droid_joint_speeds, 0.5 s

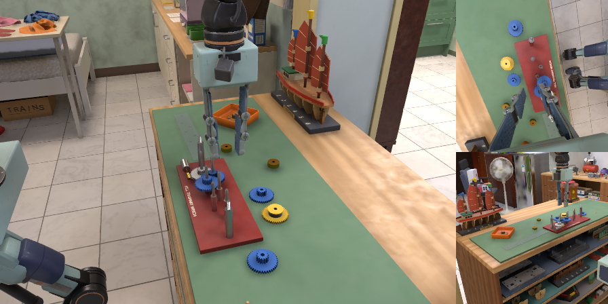R joints 52 34 56 92 -30 70 -80, 522 -108 130, 0 0 -100, -100 0 0, 34. Torso joints 287. Base. Camera 378 -682 465, 21 83 -51, 97 -26 -2

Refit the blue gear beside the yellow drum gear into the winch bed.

[-0.27, 0.37, -0.20, -0.37, -0.18, 0.00, -0.01, 0.75, 0.000, 0.000, 0.000, 0.000]
